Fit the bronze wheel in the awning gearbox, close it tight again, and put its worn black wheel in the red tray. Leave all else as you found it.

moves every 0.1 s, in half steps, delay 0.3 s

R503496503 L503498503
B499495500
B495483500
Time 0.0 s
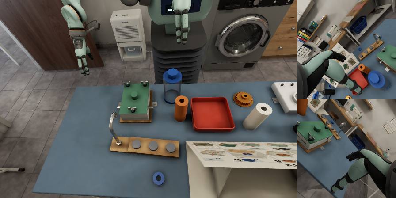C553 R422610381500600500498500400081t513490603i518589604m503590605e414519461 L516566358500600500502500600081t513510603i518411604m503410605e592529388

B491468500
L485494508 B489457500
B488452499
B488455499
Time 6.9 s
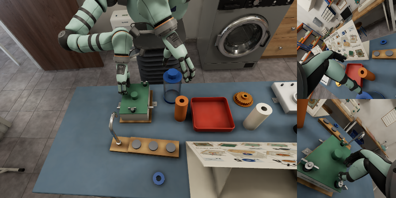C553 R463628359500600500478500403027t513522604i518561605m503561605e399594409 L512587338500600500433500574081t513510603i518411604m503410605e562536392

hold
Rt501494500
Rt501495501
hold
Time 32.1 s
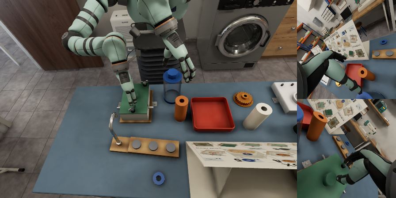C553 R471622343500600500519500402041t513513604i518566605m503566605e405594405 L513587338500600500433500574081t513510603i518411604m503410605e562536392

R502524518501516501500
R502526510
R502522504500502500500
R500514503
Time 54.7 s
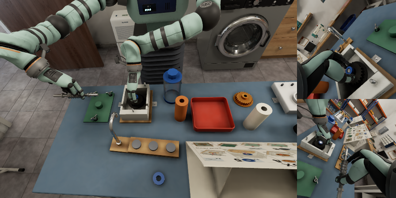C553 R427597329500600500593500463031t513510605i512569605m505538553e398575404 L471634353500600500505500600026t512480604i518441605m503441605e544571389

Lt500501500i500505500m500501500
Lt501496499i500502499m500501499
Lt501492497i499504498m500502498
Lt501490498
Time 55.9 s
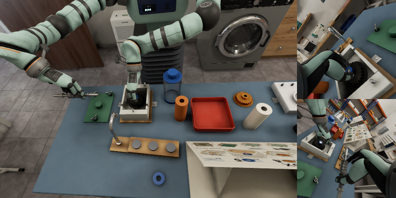C553 R427597329500600500593500463031t513510605i512569605m505538553e398575404 L471634353500600500505500600016t513476604i518447605m503446605e544571389

L502472515
L504476528
L505484545
L505494558
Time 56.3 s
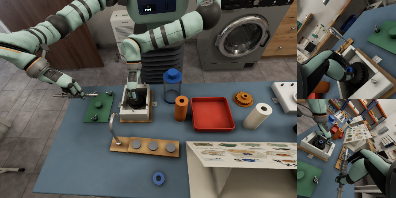C553 R427597329500600500593500463031t513510605i512569605m505538553e398575404 L471631353500600500505500600016t513476604i518447605m503446605e545570388

L504500555
L505504542
L503510524
L502512510
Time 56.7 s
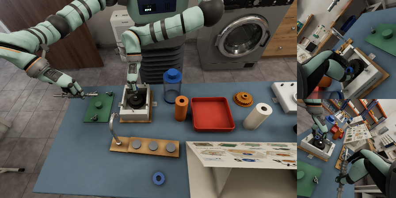C553 R427597329500600500593500463031t513510605i512569605m505538553e398575404 L471629362500600500505500600016t513476604i518448605m503446605e546567388

L503508503
Lt499492498
hold
hold
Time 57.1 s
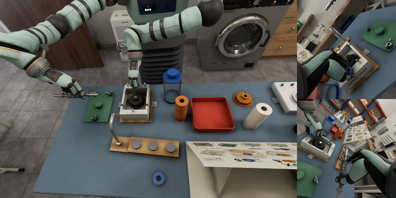C553 R427597329500600500593500463031t513510605i512569605m505538553e398575404 L472631367500600500505500600016t513476604i518448605m503446605e546567388

Rt499511499 Lt500496499i500503499m500502499
Lt501500500i500499500m500501500
Lt501501500m500499500
Lt501501500i500498500m500498500
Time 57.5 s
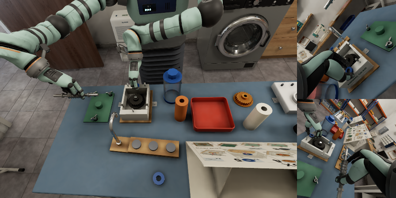C553 R427597329500600500593500463031t513510605i512569605m505538553e398575404 L472632367500600500505500600016t512476604i518448605m503446605e546568388

Lt500502500i500498500m500497500
Lt500503500i500497500m500497500
Lt500508500i500491500m500492500
Li500491500
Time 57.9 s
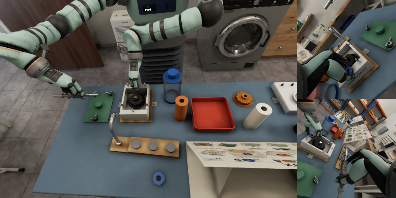C553 R427597329500600500593500463031t512510605i512569605m505538553e398575404 L472632367500600500505500600019t512478605i518446606m503445605e546568388

hold
hold
hold
hold
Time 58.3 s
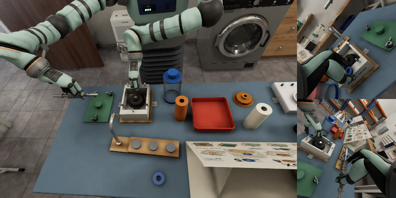C553 R427597329500600500593500463031t512510605i512569605m505538553e398575404 L472632367500600500505500600032t512484605i518439606m503438605e546568388

L503490503499492501500
L503480503499482501500
L501472501500472500500
R502494504 L500466500500466500500
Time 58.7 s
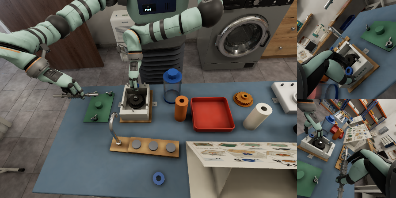C553 R427597329500600500593500463031t512510605i512569605m505538553e398575404 L472632367500600500504500600037t512486605i518436606m503436605e546568388

L501472493500464500500t500504500i500495500m501495500
L500482482500464500500t500510500i500490500m501489500
L503490473500464500500t500515500i500485500m500484500
L503494470499464499500
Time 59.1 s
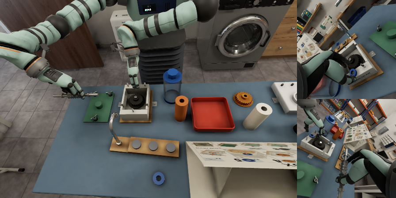C553 R427597329500600500593500463031t512510605i512569605m505538553e398575404 L472626367500600500482500598037t512486605i518436606m503436605e541563389

L502496467499464499500
L502496467500464500500
Rt501511499 L501494472499466501500
L501494474497468500500
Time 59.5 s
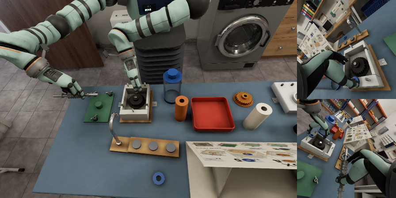C553 R427597329500600500593500463031t512510605i512569605m505538553e398575404 L472625360500600500455500590066t512500605i518421606m503421606e534561392

L503496481499478499500
L503496494500490500500
L503496503499498501500
L503496503
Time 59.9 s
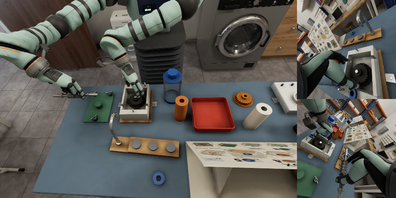C553 R427597329500600500593500463031t513510605i512569605m505538553e398575404 L471625353500600500434500575069t512501605i518420606m503420605e526562395

hold
hold
L503512503
L503528503
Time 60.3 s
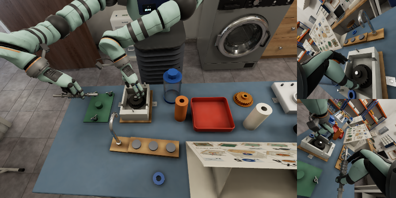C553 R427597329500600500593500463031t513510605i512569605m505538553e398575404 L471625353500600500433500574069t512501605i518420606m503420605e524563396

L503534503
L503536503
L503534503
L503532503
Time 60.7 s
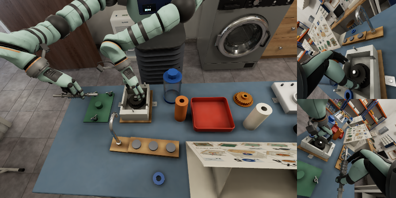C553 R427597329500600500593500463031t513510605i512569605m505538553e398575404 L471629353500600500433500574069t512501605i518420606m503420605e524565396

L503528503
L502524504
L503512503
hold
